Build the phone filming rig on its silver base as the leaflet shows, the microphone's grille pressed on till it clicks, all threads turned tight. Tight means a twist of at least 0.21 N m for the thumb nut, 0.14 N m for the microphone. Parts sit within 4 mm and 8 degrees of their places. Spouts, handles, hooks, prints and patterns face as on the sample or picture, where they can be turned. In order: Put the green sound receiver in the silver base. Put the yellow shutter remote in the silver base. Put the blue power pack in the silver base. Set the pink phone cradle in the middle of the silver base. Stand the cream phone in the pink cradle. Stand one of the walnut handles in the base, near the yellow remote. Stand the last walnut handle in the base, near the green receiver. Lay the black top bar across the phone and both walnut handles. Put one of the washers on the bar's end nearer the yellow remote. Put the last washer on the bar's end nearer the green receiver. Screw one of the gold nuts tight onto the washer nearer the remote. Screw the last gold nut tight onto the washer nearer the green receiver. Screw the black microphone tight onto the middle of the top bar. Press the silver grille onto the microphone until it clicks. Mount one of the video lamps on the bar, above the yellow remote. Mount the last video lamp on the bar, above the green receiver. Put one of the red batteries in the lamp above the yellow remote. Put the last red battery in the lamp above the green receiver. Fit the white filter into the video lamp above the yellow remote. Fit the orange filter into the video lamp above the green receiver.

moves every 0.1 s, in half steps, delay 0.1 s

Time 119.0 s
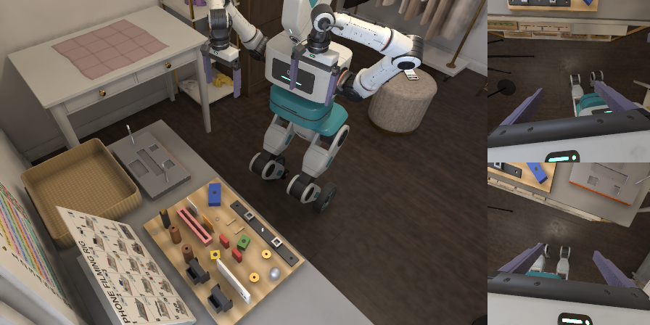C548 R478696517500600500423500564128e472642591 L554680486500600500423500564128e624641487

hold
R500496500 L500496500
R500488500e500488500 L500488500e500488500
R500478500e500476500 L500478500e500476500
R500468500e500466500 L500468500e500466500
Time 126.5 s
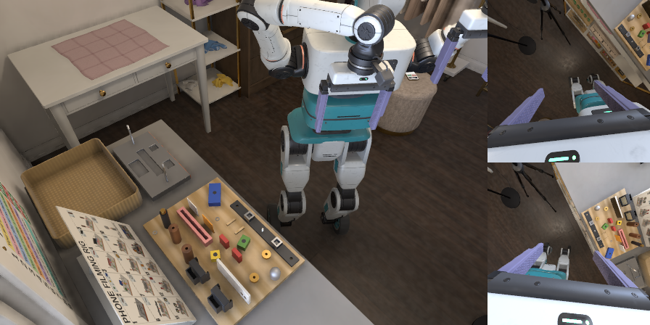C548 R557648404500600500400500499128e503594455 L636633429500600500400500499128e687593468

B562496436
B558497441
B553497446
B547498452
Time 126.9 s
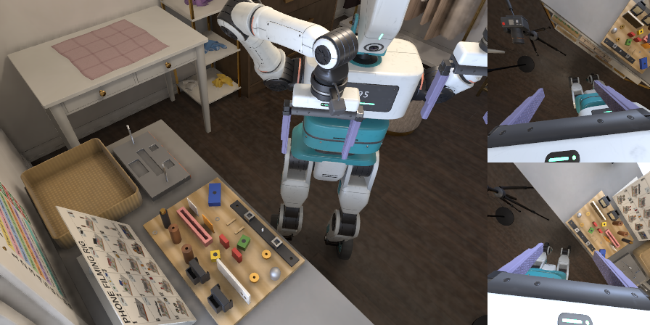C548 R535648385500600500402500518128e492594446 L617633394500600500402500518128e675593425

L501500501 B540498459
B532499467
B524500475
R503498503 B515500484
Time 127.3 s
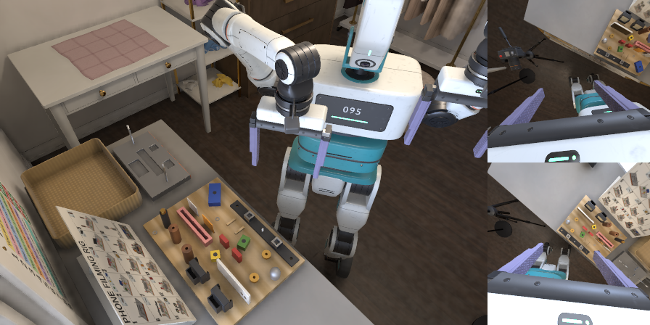C548 R520648376500600500404500530128e486594442 L602633375500600500404500529128e665593401

R504498501 B507500493
L503498503
hold
L501500501
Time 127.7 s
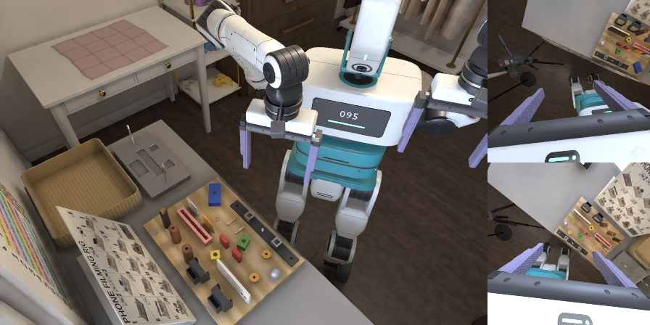C548 R518648375500600500405500531128e485594441 L600633372500600500405500531128e664593399

hold
hold
hold
R500500500
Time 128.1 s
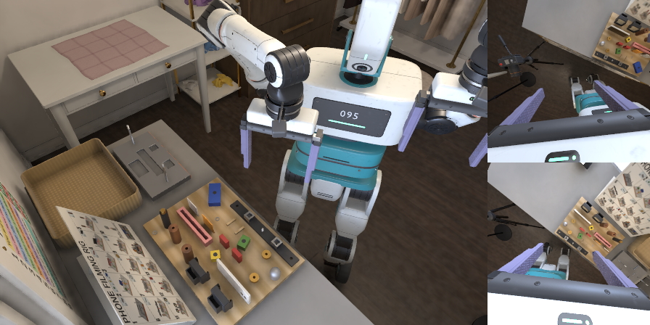C548 R518648375500600500405500531128e485594441 L600633372500600500405500531128e664593399

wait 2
R496514510499506501500
R488532522496514501500e469508522
R481552538494522503500e449520533
R474568548493528504500e436530537
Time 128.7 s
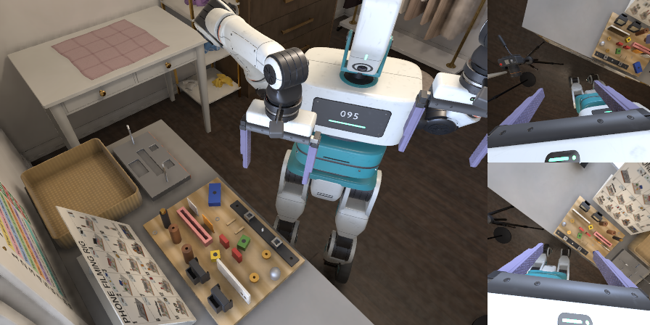C548 R516653378499600498408500538128e479596445 L600633372500600500405500531128e664594399

R470578555493532504500e432538542
R470580558491534503500e434542542
R471582559493536504500e439550537
R471582559493536504500e449548536
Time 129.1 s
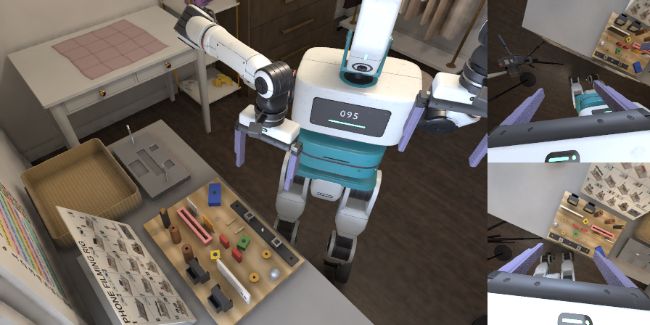C548 R509670390495600492420500560128e464606454 L600633372500600500405500531128e664593399

R470582558493534504500e450552535
R470580558491534506500e457548533
R471580556493534504500e463550531
R472572552493532504500e467552526
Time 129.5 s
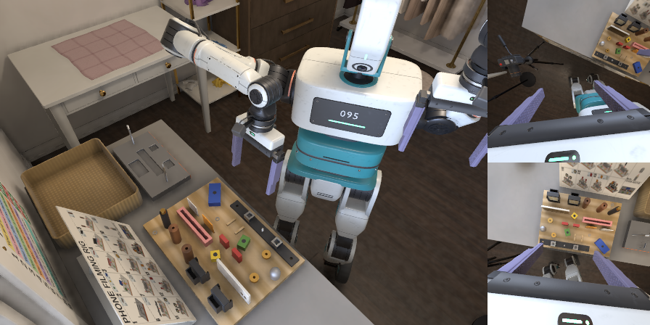C548 R503688402488599488438503579128e454617462 L600633372500600500405500531128e664593399

R480554539496524504500e476540518
R487536527497516503500e487522513
R494518514
hold
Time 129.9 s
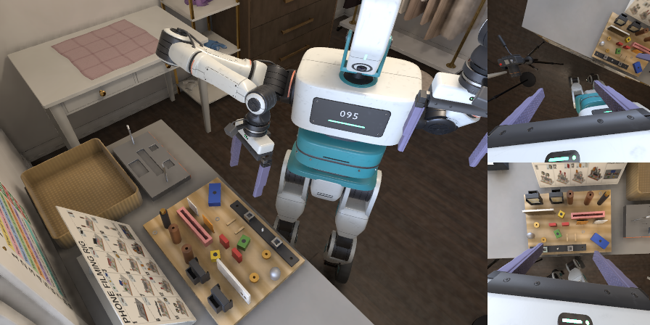C548 R499699410484598486452505587128e451623466 L600633372500600500405500531128e664593399

hold
hold
hold
R500494494501496499460
R499494487503490497460
